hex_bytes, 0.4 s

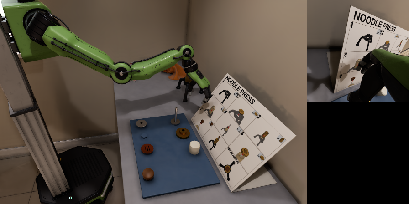R 214 536 801, -9 99 4, 83 10 -54, 59, tips 15 10 124, 21 84 125, 4 84 125, -12 85 122. Base. Camera 701, 0 58 81, 100 0 0

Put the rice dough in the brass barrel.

457A1D8877CE826B6B5F4800800800800800800800800800800800800800800800
